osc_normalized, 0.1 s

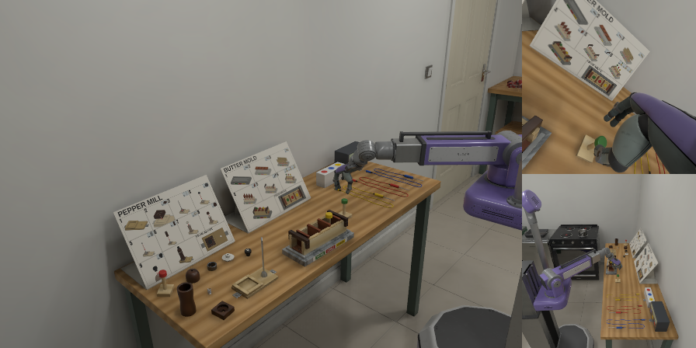R 588 353 1015, -1 0 -100, 98 -20 0, 42, tips 15 19 122, 23 76 123, 6 76 123, -8 31 78, -18 32 71. Base. Camera -353 1833 1865, 63 -66 -40, -74 -67 -5

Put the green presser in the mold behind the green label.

[0.013, -0.050, -0.063, 0.001, -0.001, 0.049, 0.09, 0.000, 0.000, 0.000, 0.000, 0.000, 0.000, 0.000, 0.000, 0.000, 0.000, 0.000, 0.000, 0.000, 0.000, 0.000, 0.000, 0.000, 0.000]
